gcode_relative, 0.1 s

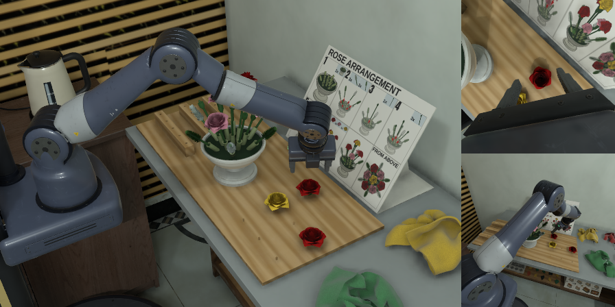R 624 -232 919, 21 37 -91, 87 -50 0, 76. Base. Camera -77 -1223 1841, 35 73 -58, 88 -47 -6

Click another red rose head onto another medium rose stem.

G91 G1 X-1.0 Y-0.5 Z-4.9
